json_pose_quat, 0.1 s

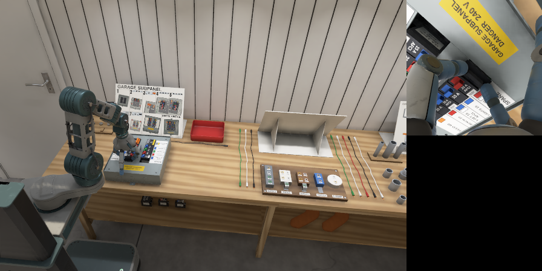R 387 -219 885, 6 1 -100, 0 100 1, 34, tips 0 -26 158, 109 0 149, 0 27 158, -109 0 149. Base. Camera -635 -696 1939, 76 6 -65, 9 -100 1
{"arm": {"position": [0.387, -0.219, 0.885], "rotation": [0.031, 0.002, 1.000, 0.005], "gripper": 0.034, "thumb": [0.000, -0.026, 0.158], "index": [0.109, 0.000, 0.149], "middle": [0.000, 0.027, 0.158], "ring": [-0.109, 0.000, 0.149]}, "base": [0.000, 0.000, 0.000]}

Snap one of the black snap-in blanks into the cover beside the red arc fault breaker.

{"arm": {"position": [0.387, -0.219, 0.880], "rotation": [0.032, 0.002, 0.999, 0.005], "gripper": 0.019, "thumb": [0.000, -0.021, 0.156], "index": [0.109, 0.000, 0.150], "middle": [0.000, 0.020, 0.155]}}
